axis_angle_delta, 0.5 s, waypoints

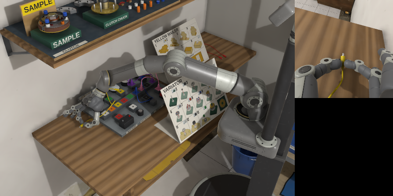R 817 354 904, 22 63 -74, 98 -14 16, 4, tips 0 -17 158, 30 98 175, 0 10 160, -30 95 176. Base. Camera -122 1311 2116, 39 -68 -63, -87 -49 -1

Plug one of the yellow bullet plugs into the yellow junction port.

position: -0.3 0.0 7.4; rotation: -0.43 0.88 -0.20 0.6; gripper: 0.0; thumb: 0.0 0.6 -0.4; index: 0.0 -0.3 0.1; middle: 0.0 -1.1 -0.6; ring: 0.0 0.0 0.0
